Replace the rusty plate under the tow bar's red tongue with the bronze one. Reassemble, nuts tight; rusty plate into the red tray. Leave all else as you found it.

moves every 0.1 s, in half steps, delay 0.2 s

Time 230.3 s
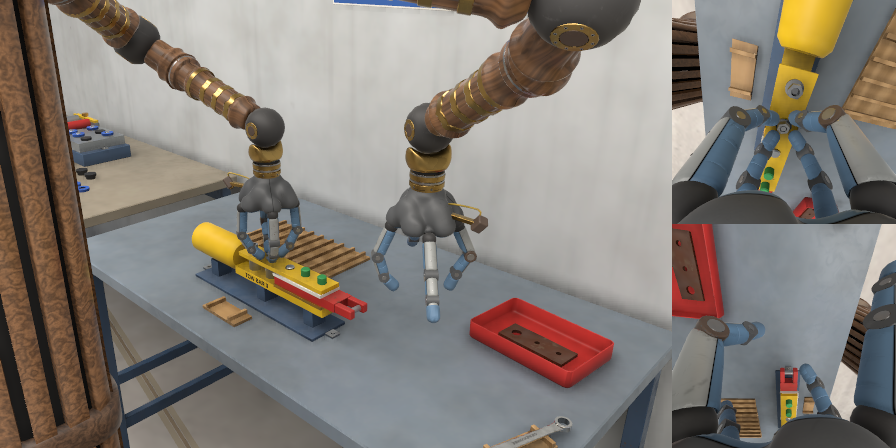C521 R538629506500600501400500501080t500450679i644500660m500549679r356500660e560503420 L464646576500600499457500590027t500523679i523500678m500477679r477500679e381543630

L496500500500394500500
L498500499500394500500
L498500499500392500500
L498500499503392499500
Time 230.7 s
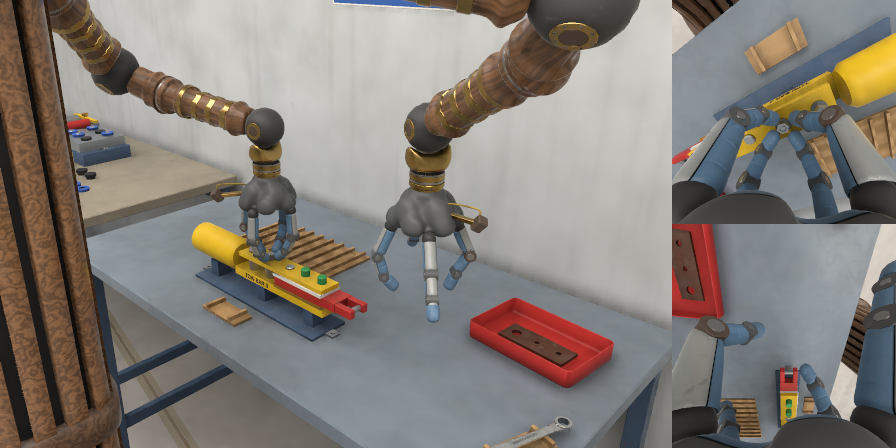C521 R538629506500600501400500501080t500450679i644500660m500549679r356500660e560503420 L464646576500600499405500530027t500523679i523500678m500477679r477500679e370560619

L496500500503394499500e474568429
L497500498502394501500
L498498499500394500500
L498500499503394499500
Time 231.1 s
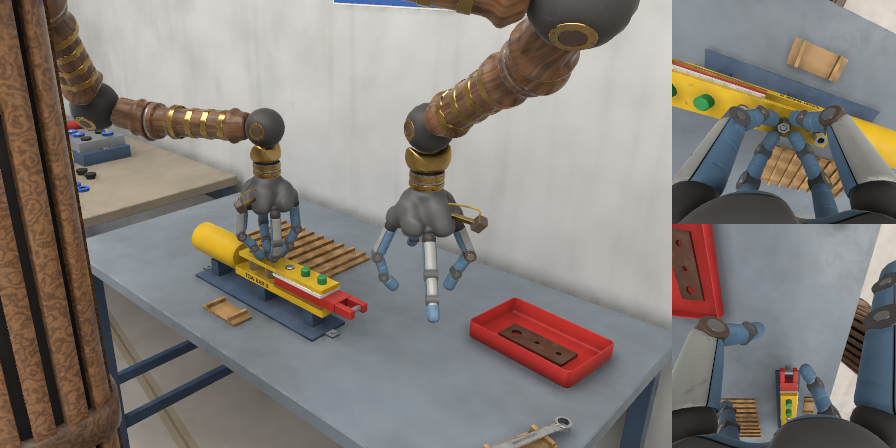C521 R538629506500600501400500501080t500450679i644500660m500549679r356500660e560503420 L464646576500600500414500449027t500523679i523500678m500477679r477500679e363576603

L497500501503394499500
L497500498502394501500
L497500498502394501500e508542403
L498500499503394499500
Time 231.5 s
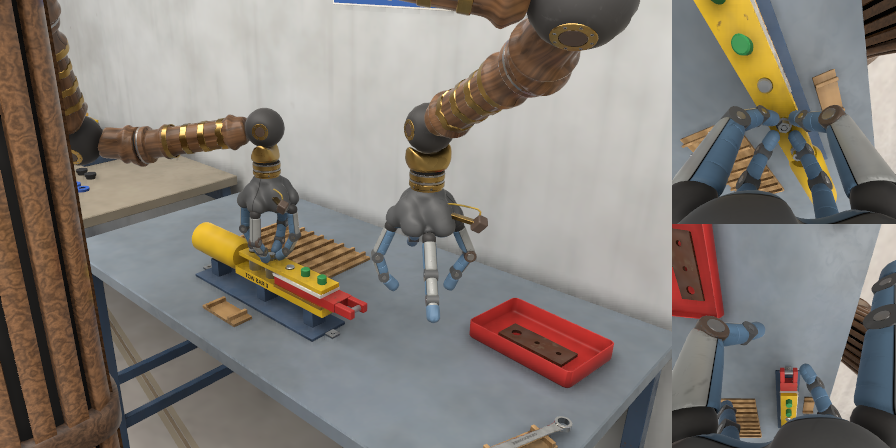C521 R538629506500600501400500501080t500450679i644500660m500549679r356500660e560503420 L464646576500600499479499402027t500523679i523500678m500477679r477500679e361589580

L497500501503394499500
L496500500502394501500
L497500498502394501500
L498500499502394501500
